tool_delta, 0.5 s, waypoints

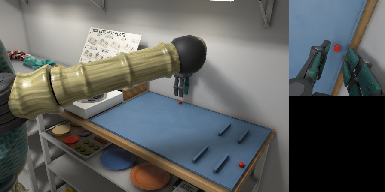R 191 505 1185, -1 100 0, 62 1 78, 36. Base. Camera 1444, 0 41 91, 100 0 0

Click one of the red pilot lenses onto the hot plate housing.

R500500514499499499500 B500500500
